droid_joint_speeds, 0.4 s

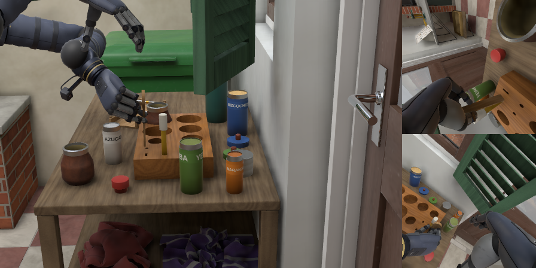R joints 110 40 -78 114 79 -97 72, 495 -119 1082, 0 0 -100, 100 0 0, 96, tips 15 -12 123, 21 106 124, 4 106 125, -13 107 122, -28 104 102. L joints 74 24 -83 116 28 -68 -15, 544 -37 893, 83 16 -54, -5 97 22, 4, tips 15 -33 125, 15 -61 125, 7 -45 64, -10 -42 58, -22 -40 52. Torso joints 586. Base. Camera 660 -1322 1321, 2 94 -35, 100 -3 -1

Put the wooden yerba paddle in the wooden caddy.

[0.00, 0.00, 0.00, 0.00, 0.00, 0.00, 0.00, 0.00, 0.000, 0.000, 0.000, 0.000, 0.000, 0.000, 0.000, 0.000, 0.000, 0.000, 0.000, 0.000, 0.000, 0.000, 0.000, -0.08, 0.01, -0.05, -0.03, -0.13, 0.13, -0.03, 1.00, 0.000, 0.000, 0.000, 0.000, 0.000, 0.000, 0.000, 0.000, 0.000, 0.000, 0.000, 0.000, 0.000, 0.000, 0.000, 0.000, 0.000, 0.000, 0.000]
